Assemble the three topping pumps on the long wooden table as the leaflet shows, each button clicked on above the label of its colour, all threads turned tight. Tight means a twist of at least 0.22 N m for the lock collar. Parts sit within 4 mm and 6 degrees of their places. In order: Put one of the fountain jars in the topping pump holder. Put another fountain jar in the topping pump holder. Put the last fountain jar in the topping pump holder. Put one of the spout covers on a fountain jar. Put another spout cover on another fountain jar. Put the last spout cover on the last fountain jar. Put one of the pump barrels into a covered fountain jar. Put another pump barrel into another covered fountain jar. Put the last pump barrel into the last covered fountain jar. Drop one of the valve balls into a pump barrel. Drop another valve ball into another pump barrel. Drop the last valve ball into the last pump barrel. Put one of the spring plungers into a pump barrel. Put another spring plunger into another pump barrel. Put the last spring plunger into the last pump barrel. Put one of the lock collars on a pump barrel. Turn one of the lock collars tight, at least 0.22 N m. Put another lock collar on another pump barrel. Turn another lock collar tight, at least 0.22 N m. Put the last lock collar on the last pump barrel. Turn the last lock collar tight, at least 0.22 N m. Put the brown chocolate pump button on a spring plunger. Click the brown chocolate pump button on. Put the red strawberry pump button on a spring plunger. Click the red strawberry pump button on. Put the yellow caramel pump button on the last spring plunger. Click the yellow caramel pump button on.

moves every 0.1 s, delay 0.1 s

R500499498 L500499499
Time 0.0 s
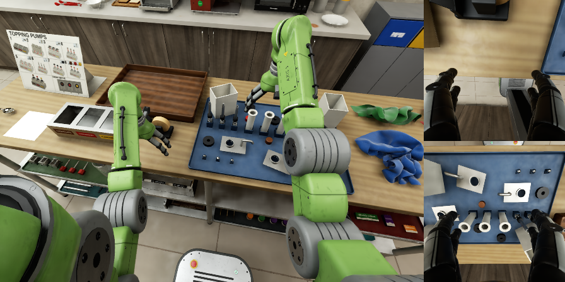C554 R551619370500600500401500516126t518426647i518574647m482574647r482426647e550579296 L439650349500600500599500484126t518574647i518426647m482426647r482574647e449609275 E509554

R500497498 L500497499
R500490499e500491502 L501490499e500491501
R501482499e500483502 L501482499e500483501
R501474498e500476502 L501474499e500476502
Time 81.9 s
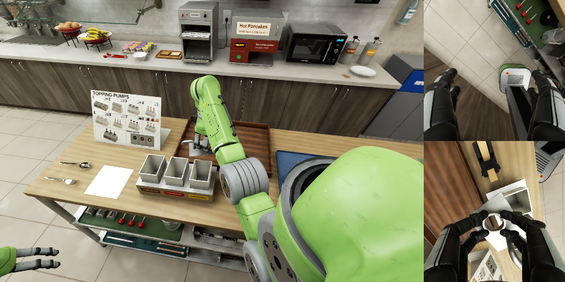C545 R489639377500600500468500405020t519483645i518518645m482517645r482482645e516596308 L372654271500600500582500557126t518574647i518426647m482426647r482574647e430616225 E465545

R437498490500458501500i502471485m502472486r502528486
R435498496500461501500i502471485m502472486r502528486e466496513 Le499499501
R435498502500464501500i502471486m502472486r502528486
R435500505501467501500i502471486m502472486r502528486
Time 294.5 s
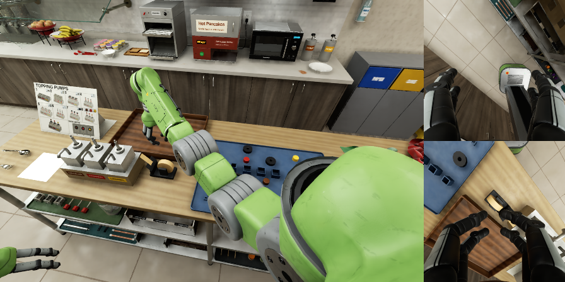C545 R445637387498600498419498441021t519481646i518519646m482519646r482482646e491591326 L372654271500600500582500557126t518574647i518426647m482426647r482574647e431618226 E465545

B484484500
hold
hold
hold
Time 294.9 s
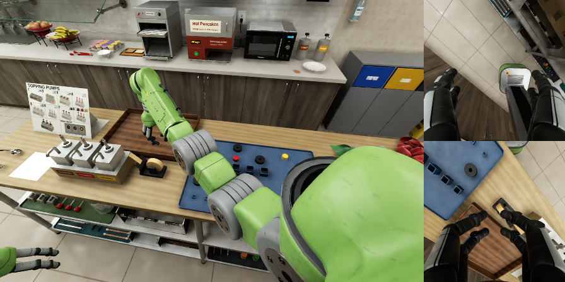C545 R444636387498600499419498441021t519481646i518519646m482519646r482482646e487591327 L371654271499600500582501557126t518574647i518426647m482426647r482574647e427618226 E465545

hold
hold
hold
hold
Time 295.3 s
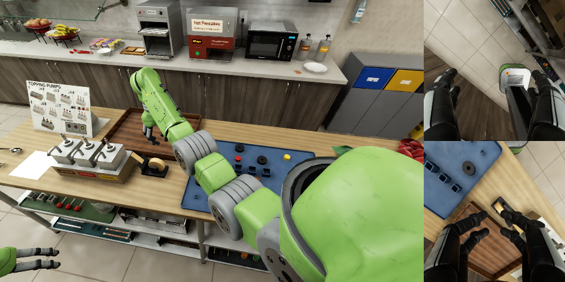C545 R446637387499600498419498441021t519481646i518519646m482519646r482482646e492591326 L373655270500600500582500557126t518574647i518426647m482426647r482574647e431618225 E465545

hold
hold
hold
hold
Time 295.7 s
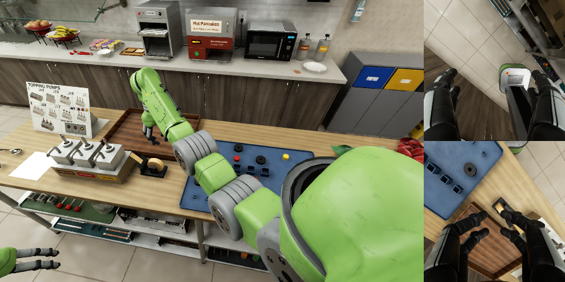C545 R446637387499600498419498441021t519481646i518519646m482519646r482482646e490591326 L372654271500600500582500557126t518574647i518426647m482426647r482574647e429618226 E465545

R513499495500489500500t500494500i500506500m500506500r500493500
R528498491501476500500t500488500i500512500m500512500r500488500
R541499487501465500500t500484500i500517500m500517500r500483500
R547500485501458500500t500487500i500514500r500486500
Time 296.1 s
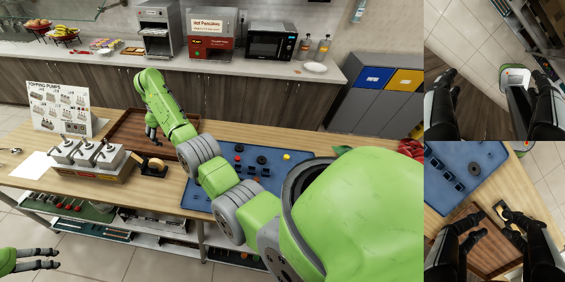C545 R453636385499600499434499425037t519473646i518526646m482526646r482474646e497594322 L373654270500600500582500557126t518574647i518426647m482426647r482574647e431618225 E465545

R550502484500454499500t500493500m500508500
R550505484500453499500
R549514484500454499500
R546527485500456499500
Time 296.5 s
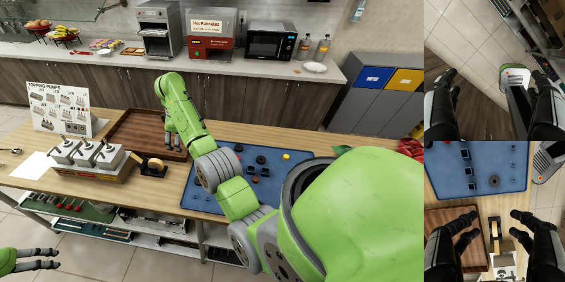C545 R471638379499600500491500400057t519463646i518537646m482536646r482463646e509598312 L372654271500600500582500557126t518574647i518426647m482426647r482574647e429618226 E465545

R536544488500466499500
R524556492500479499500e513527486
R512562496500490499500
R504561498
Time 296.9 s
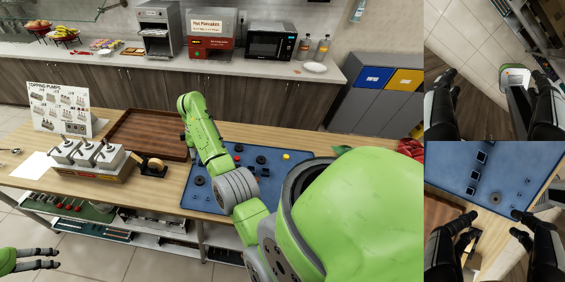C545 R484657375499600500532500405058t519463646i518537646m482536646r482463646e516608305 L372654271500600500582500557126t518574647i518426647m482426647r482574647e429618226 E465545

R500550499
R500537499
R500522499
R501513498
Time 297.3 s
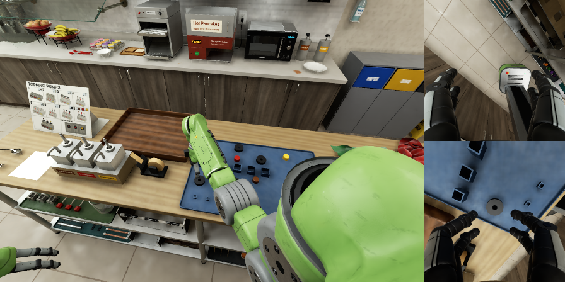C545 R485676375500600500534500406058t519463646i518537646m482536646r482463646e516616304 L372654271500600500582500557126t518574647i518426647m482426647r482574647e430618226 E465545

R501505499
R501502499500500500500
hold
hold
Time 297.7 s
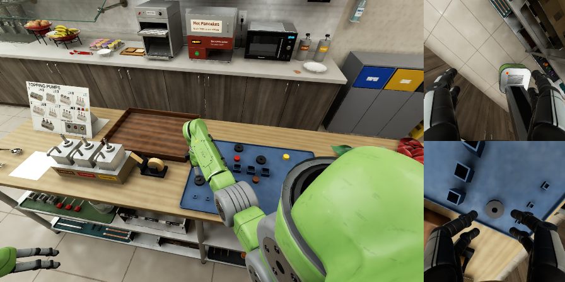C545 R485678375500600500534500406058t519463646i518537646m482536646r482463646e516617305 L372654271500600500582500557126t518574647i518426647m482426647r482574647e429618226 E465545

R500499499
hold
hold
R501512499
R501525499
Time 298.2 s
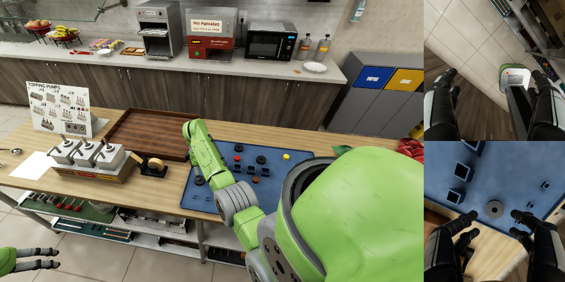C545 R485680375500600500534500406058t519463646i518537646m482536646r482463646e516618304 L372654271500600500582500557126t518574647i518426647m482426647r482574647e430618226 E465545

R501534498
R501533499
R501527499
R501520499
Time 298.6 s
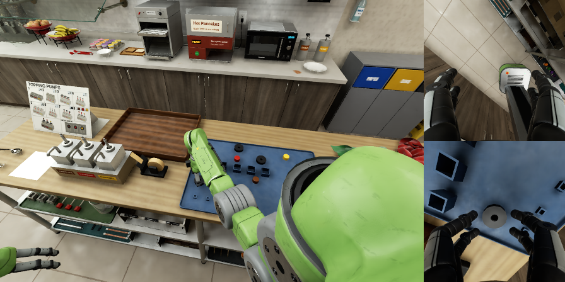C545 R485693375500600499534499406058t519463646i518537646m482536646r482463646e516622305 L372654271500600500582500557126t518574647i518426647m482426647r482574647e430618226 E465545

R501511499
R501506499
R501502499
hold
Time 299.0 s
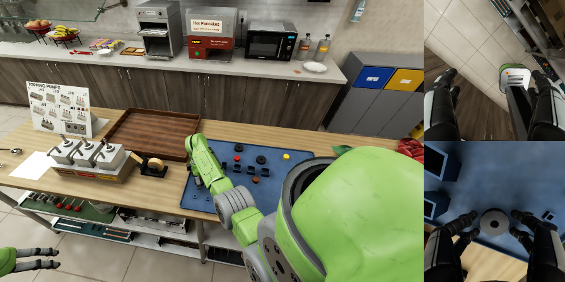C545 R485697375500600500534500406058t519463646i518537646m482536646r482463646e516624305 L372654271500600500582500557126t518574647i518426647m482426647r482574647e430618226 E465545

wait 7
R500500500t500505500i500495500m500495500r500505500
Rt500511500i500489500m500489500r500511500
Rt500512500i500488500m500488500r500512500
Rt500510500i500489500m500490500r500511500
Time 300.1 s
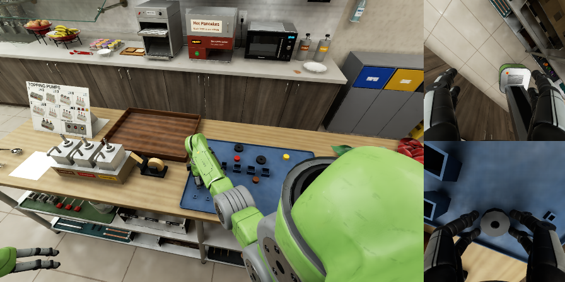C545 R485697375500600500534500406044t519470647i518531647m482530646r482469646e516624305 L372654271500600500582500557126t518574647i518426647m482426647r482574647e430618226 E465545

Rt500505498i500492498m500492498r500508498
Rt500513495i500479493m500479493r500520493
Rt500522491i500468486m500467486r500532486
R501499499i500468486
